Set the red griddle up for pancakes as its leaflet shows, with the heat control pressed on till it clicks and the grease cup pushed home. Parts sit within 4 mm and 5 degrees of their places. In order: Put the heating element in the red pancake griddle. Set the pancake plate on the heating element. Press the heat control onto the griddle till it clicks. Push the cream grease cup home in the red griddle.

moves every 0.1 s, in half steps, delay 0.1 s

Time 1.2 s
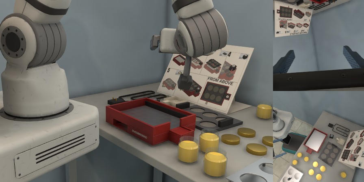C515 R524519445496522597400495497110e485424406

hold
R495502512496494500500
R485504529490484499500
R475506550482472500500
R464510569474462499500
R459512580468454499500
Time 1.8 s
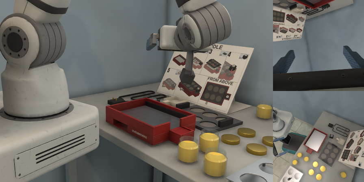C515 R520520454479533592402494480110e483422413

R457512586466448496500
R457512586464448494500
R457512586465448492500
R457512586467450488500
R460512588468450482500
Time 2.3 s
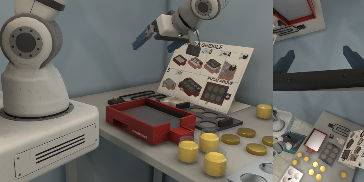C515 R509523474448557564418487445110e479420427

R462512588468450478500
R462512588471450475500
R464512589475452473500
R466510591477452469460
R468510593479452468500
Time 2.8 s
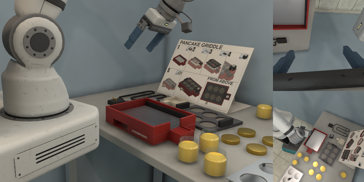C515 R500526496444580520446483418110e473419443

R470510595484452464500
R472510596488452463500
R473508598492452461500
R473506600496452461500
R473508602500452460500
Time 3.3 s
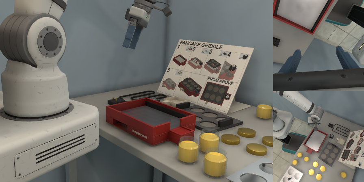C515 R492529521472595490480484403075e467422459

R473508604506452460500
R473506606510452461500
R473504606514452463500
R472504608516452465500
R472504610520452468500
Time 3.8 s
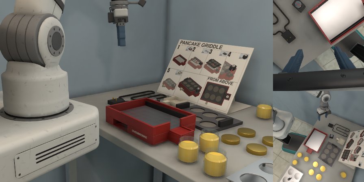C515 R485531547510599492518491402070e458426473

R472504612524450468500
R473504606525452471500
R474502596523456474500
R480500578518464480500
R486500557513474487500
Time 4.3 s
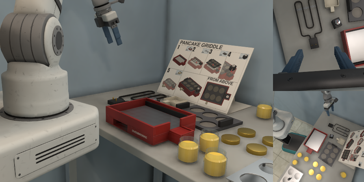C515 R478532574532593520555499416070e450430482

R493502531509486493500
hold
hold
hold
R500498498500500500500
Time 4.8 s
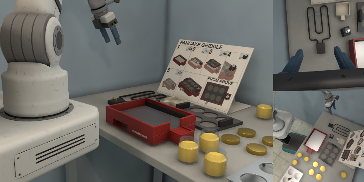C515 R476532580534590527562500422070e448432484

hold
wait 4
R500504498e500506498
R500516498e500516498
R500528500e500528500
R500538500e500538502
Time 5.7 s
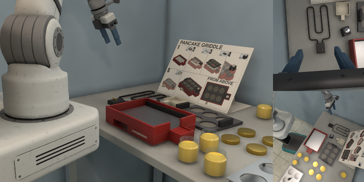C515 R476534579534590527562500422070e448435484

R500548500e500544502
R500554500e502548504
R500550500e500546502
R500548500e500546502
R500544500e500544500
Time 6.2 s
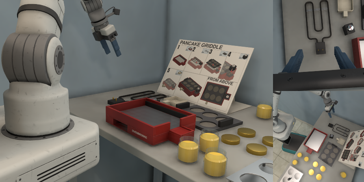C515 R476545580534590527562500422070e448444484

R500542500e500544500
R500542500e500544498
R500544498e500544498
R500546500e500544500
R500542500e500542500
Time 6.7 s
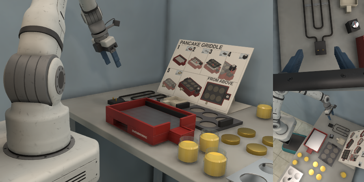C515 R476557580534590527562500422070e448455484

R500542500e500542500
R500538500e500542498
R500542500e500544500
R500542500e500544498
R500546500e500544500
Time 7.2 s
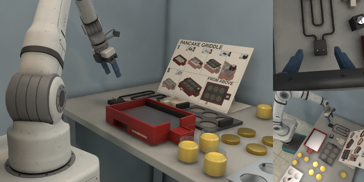C515 R476569580534590527562500422070e448469484

R500542500e500542500
R500542500e500542500
R500538498e500542498
R500534500e500540496
R500522500e499532494
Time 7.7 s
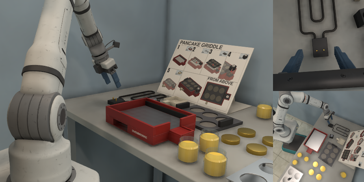C515 R476579580534590527562500422070e448478484

R500510500
hold
hold
hold
hold
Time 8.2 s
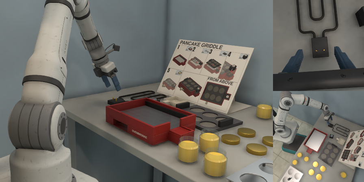C515 R476581580534590527562500422070e448482484

R502518500
R506536501500498500500
R510550501
R510550501
R508546503500500502500
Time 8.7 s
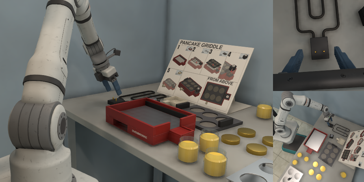C515 R477587580534590527563500422070e449484486

R506540505
R506532505
R504524502
R502514500
R500504500
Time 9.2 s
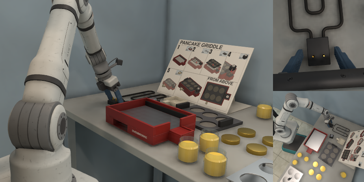C515 R479597581533590527563500422070e451488491

hold
hold
R500500500500500500466
hold
hold
hold
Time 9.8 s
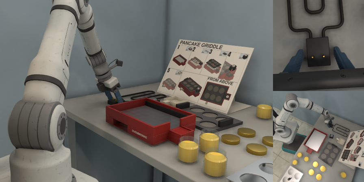C515 R479598581533590527563500422063e451488491

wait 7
R500500502
hold
hold
hold
R498480500
R498460500
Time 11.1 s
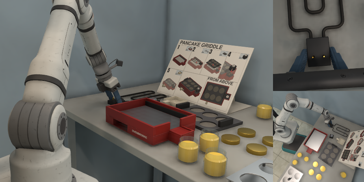C515 R479598581533590527563500422050e451488491

R500450500
R502456498
R502474500
hold
hold
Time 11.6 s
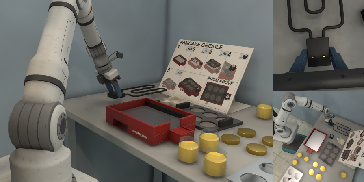C515 R479589581533591527563500422050e450485487

R500498500
R500494500502500496500
R500476498
R500452496502498498500
R505424488502494500500
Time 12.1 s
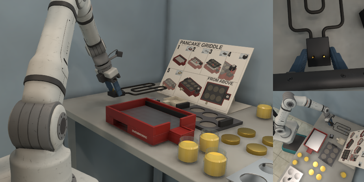C515 R479586581534590527563500422050e450484487

R512408479500490498500
R522404464500484498500
R532410449502478498500
R541422434502470500500
R547436423502466500500
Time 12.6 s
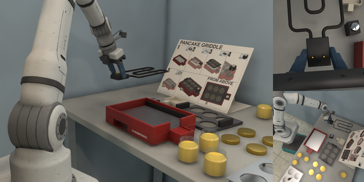C515 R484565572529590533574501432050e451475472

R549454415500462500500
R552466411500460498500
R554478407500458498500
R554484405502458498500
R554490405500456500500
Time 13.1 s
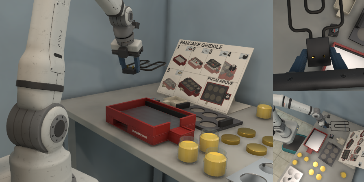C515 R497555550514590541593502463050e453466450

R554492405500456500500
R556498405500458500500
R555502403500458500500
R555508403500458500500
R555512403500458500500
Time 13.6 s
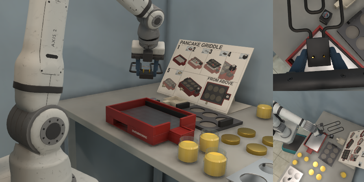C515 R511555526496590543600504501050e454464439

R555518403500458500500
R555520403500456500500
R552526405500456500500
R552534407498458500500
R550544409498462500500
